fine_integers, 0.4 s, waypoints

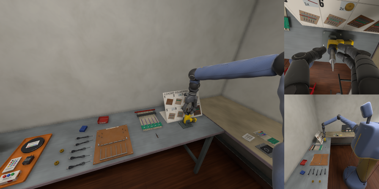R 767 -641 951, -1 -1 -100, 6 -100 1, 32, tips 0 -28 177, 15 27 178, -15 27 179. Base. Head -16 27. Camera 144 -34 1523, 86 -24 -46, -27 -96 0
76744,-64147,95092,31342,865,-120,3235,0,-2775,17657,1517,2715,17806,-1517,2706,17856,0,0,0,-2765,4688

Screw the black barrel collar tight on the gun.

76726,-64082,95098,31346,783,-129,2134,0,-2275,17657,1517,2215,17806,-1517,2106,17756,54,19,5,-2786,4600
